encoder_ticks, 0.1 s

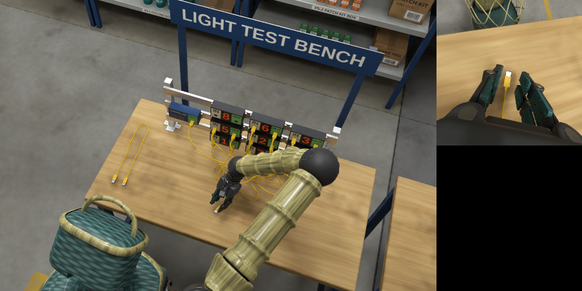R joints 111 36 25 106 -46 -38 68, 611 -232 891, -27 27 -93, 66 75 3, 36. Torso joints 814. Base. Camera -191 -265 2591, 54 4 -84, 11 -99 3
3315,2461,2338,3259,1519,1615,2822,36,814,0,0,2048

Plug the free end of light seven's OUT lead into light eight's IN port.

3319,2426,2325,3266,1480,1625,2813,36,813,0,0,2048
